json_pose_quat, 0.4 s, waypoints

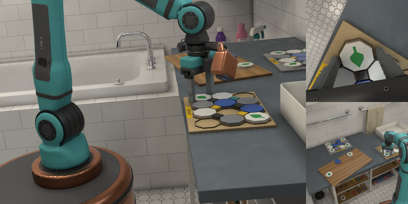R 459 -391 24, 0 0 -100, 89 45 0, 69. Camera 16 -1504 415, 24 92 -32, 95 -29 -9
{"arm": {"position": [0.459, -0.391, 0.024], "rotation": [0.000, -0.525, -0.851, 0.000], "gripper": 0.069}}

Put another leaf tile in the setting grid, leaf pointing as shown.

{"arm": {"position": [0.460, -0.388, 0.037], "rotation": [0.002, -0.523, -0.852, 0.000], "gripper": 0.071}}
